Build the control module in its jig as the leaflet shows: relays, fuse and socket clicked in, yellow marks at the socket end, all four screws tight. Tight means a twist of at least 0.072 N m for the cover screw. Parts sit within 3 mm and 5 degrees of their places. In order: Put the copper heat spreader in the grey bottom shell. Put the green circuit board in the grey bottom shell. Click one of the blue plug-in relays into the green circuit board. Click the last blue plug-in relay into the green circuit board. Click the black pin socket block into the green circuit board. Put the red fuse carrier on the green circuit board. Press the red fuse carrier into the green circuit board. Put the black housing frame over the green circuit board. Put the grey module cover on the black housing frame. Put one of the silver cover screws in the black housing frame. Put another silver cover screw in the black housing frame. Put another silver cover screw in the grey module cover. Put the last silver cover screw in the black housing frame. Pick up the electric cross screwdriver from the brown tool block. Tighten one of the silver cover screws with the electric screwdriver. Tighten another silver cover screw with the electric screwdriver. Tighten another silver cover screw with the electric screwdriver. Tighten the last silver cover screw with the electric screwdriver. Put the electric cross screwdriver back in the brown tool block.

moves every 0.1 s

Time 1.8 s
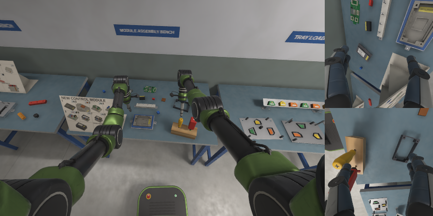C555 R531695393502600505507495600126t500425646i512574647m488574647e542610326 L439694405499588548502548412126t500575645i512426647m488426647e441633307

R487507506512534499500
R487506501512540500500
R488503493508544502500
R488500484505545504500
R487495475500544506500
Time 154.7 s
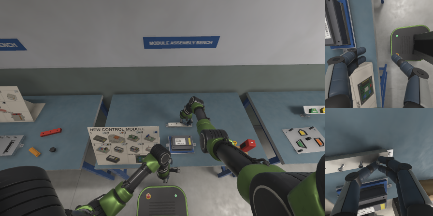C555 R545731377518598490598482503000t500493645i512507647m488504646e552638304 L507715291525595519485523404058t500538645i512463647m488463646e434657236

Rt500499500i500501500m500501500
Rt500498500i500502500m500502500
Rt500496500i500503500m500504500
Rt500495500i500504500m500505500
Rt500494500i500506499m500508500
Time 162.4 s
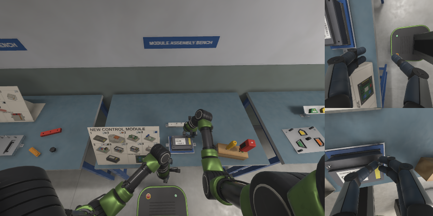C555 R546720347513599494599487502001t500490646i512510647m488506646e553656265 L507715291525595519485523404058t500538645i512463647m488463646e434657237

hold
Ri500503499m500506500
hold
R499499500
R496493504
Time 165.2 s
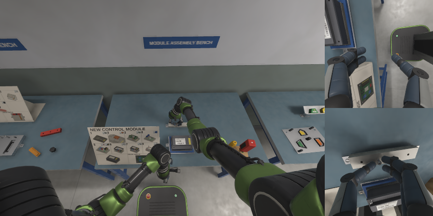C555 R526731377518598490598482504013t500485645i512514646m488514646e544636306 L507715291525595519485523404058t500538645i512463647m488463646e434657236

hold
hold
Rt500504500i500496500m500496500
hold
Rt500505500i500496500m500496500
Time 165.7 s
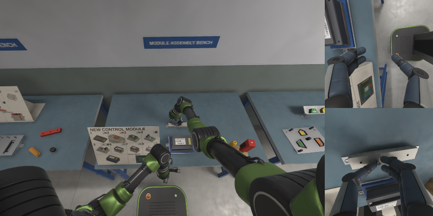C555 R526731377518598490598482504006t500488645i512511646m488511646e544636306 L507715291525595519485523404058t500538645i512463647m488463646e434657236

Rt500504500i500495500m500495500
Rt500504500
Rt500505500i500495500m500495500
Rt500501500i500499500m500499500
Rt500503498i500498499m500498499
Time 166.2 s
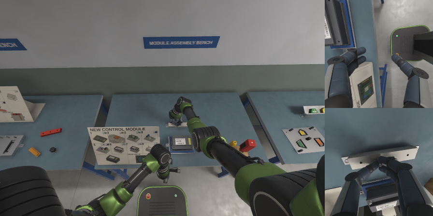C555 R526731377518598490598482504000t500492646i512507647m488506646e544636306 L507715291525595519485523404058t500538645i512463647m488463646e434657236

Rt500503498i500497499m500498499
Rt500505498i500496498m500497499
hold
Ri500497499
hold
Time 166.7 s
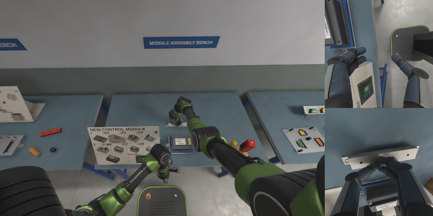C555 R526731377518598490598482504000t500494645i512506646m488504646e544636306 L507715291525595519485523404058t500538645i512463647m488463646e434657236

hold
Rt500502499i500499499m500500499
Rt500498500i500503500m500504500
Rt500493501i500507501m500508501
Rt500491501i500508501m500509502
Rm500507501
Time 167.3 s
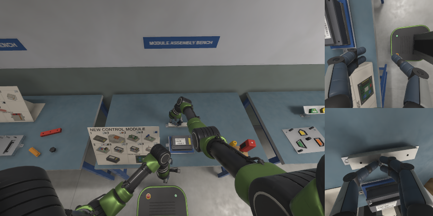C555 R526731377518598490598482504006t500488645i512511647m488511646e544636306 L507715291525595519485523404058t500538645i512463647m488463646e434657236

hold
Rt500497500
Rt500497500
hold
hold
Rt500498501
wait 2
R501499496t500498501
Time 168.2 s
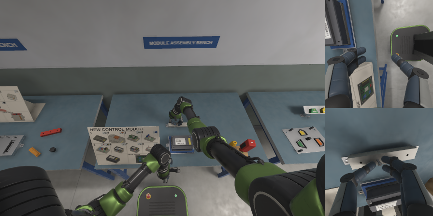C555 R526731377518598490598482504013t500484645i512514647m488514647e544636306 L507715291525595519485523404058t500538645i512463647m488463646e434657236

R502499495
R502499495t500498501
hold
hold
R500499498
Rt500500501
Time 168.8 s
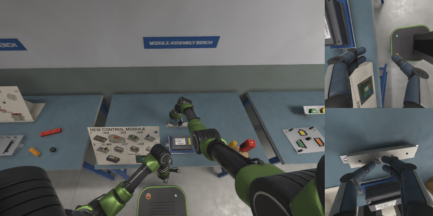C555 R526731376518598490598482504014t500483646i512514647m488514647e544637304 L507715291525595519485523404058t500538645i512463647m488463646e434657236

hold
hold
Rt500507500i500494500m500495500
Rt500507499
Rt500508499i500494500m500495500
Rt500507499i500494499m500495500
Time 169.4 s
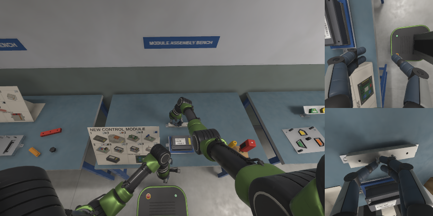C555 R526731376518598490598482504001t500491646i512509647m488510647e544638304 L507715291525595519485523404058t500538645i512463647m488463646e434657236

R500499499m500495500
Rt500501500i500499500m500499500
Rt500503499i500497499m500497499
Ri500496499
hold
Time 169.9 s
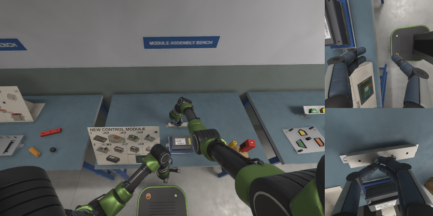C555 R526731376518598490598482504000t500495645i512505647m488506646e544638304 L507715291525595519485523404058t500538645i512463647m488463646e434657236

Rt500503499
Rm500498499
hold
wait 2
Rt500501499i500498499m500499500
Rt500496500i500503500m500503500
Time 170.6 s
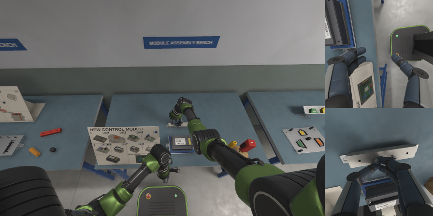C555 R526731376518598490598482504000t500495645i512505647m488506646e544638304 L507715291525595519485523404058t500538645i512463647m488463646e434657236

Rt500491500i500508500m500507500
Rt500490500i500509500m500509500
hold
hold
hold
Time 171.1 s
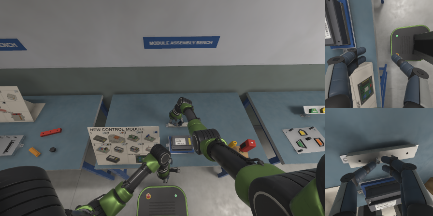C555 R526731376518598490598482504012t500485645i512514647m488514646e544638304 L507715291525595519485523404058t500538645i512463647m488463646e434657236

hold
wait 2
R500499500501501500500
R499499501
hold
hold
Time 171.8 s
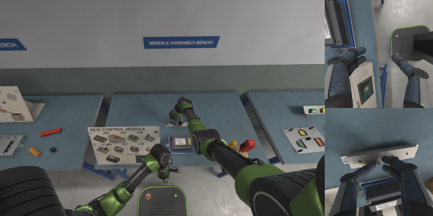C555 R526731376518598490598482503013t500484645i512514647m488515646e544638304 L507715291525595519485523404058t500538645i512463647m488463646e434657236

hold
hold
Rt500504500i500495500m500496500
hold
Rt500504500i500495500m500496500
Rt500504500i500495500m500496500
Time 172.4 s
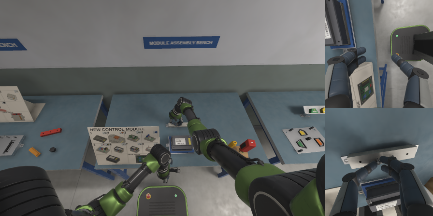C555 R526731376518598490598482503005t500488645i512510647m488511646e544637304 L507715291525595519485523404058t500538645i512463647m488463646e434657236

Rt500504500i500495500m500496500
Rt500499500i500499499m500496500
Rt500498500m500495500
Rt500501500i500498500m500499500
Rt500506498i500495499m500498499
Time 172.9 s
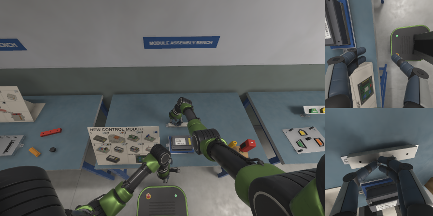C555 R526731376518598490598482503000t500490645i512507647m488506646e544637304 L507715291525595519485523404058t500538645i512463647m488463646e434657236

hold
hold
Ri500496498
hold
hold
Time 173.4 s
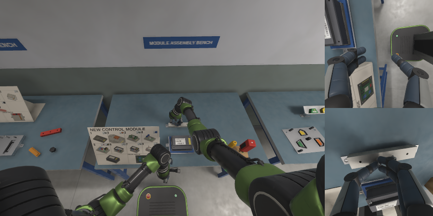C555 R526731376518598490598482503000t500492644i512506646m488505646e544637304 L507715291525595519485523404058t500538645i512463647m488463646e434657236

R500496499
R499491499
R499486499
R499481499
R500475499
